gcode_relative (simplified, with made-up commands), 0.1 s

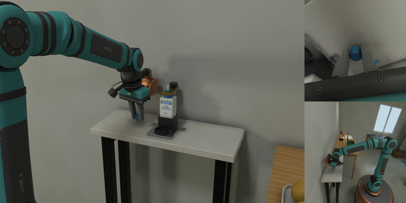R 656 -98 30, 15 -7 -99, 39 92 0, 25. Camera -397 -452 506, 90 25 -35, 27 -96 -1

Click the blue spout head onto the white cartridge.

G91 G1 X0.6 Y-5.9 Z11.0 A0.3 B-0.6 C8.6 S14.1
